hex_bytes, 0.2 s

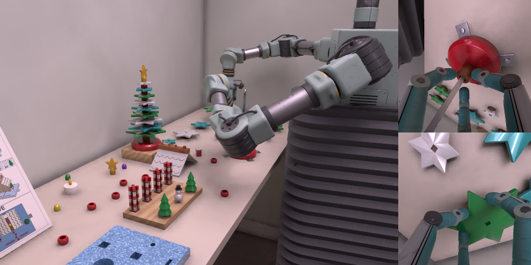R 138 375 1620, -4 100 0, -98 -4 -19, 46, tips 0 -1 143, 41 21 146, -41 21 146. L 157 393 1162, 42 87 27, -73 50 -46, 30, tips 0 21 146, 20 -12 147, -21 -13 147. Base. Camera 455, 0 30 95, 100 -1 0

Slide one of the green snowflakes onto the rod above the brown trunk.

95B84363080581B6ACC6A8008008007F780C7FC80080080080780D6FA7FA807800C3080080F7FF80C8047FF800800800800800800
